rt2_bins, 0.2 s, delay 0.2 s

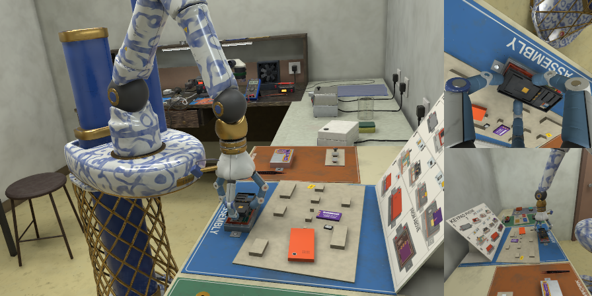R 430 41 40, 0 0 -100, -52 85 0, 52, tips 0 -35 138, 30 17 137, -30 17 137. Base. Camera 1035 -498 474, -73 61 -32, 66 74 -10

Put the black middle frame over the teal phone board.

0 128 128 123 128 128 130 188 128 128 128 128 128 128 128 128 128 128 128 128
